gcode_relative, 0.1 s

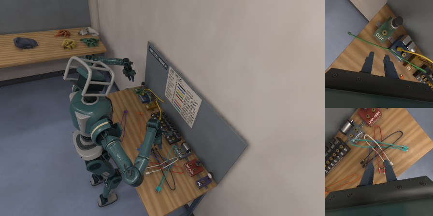R 336 -380 288, 26 -16 -95, -54 -84 0, 27. L 504 431 180, 25 -1 -97, 50 -85 14, 27. Base. Camera -137 -939 1344, 44 56 -70, 85 -50 13

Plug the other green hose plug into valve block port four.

T2 G91 G1 X-2.8 Y11.2 Z-4.2 A-1.7 B1.1 C5.1 S26.8
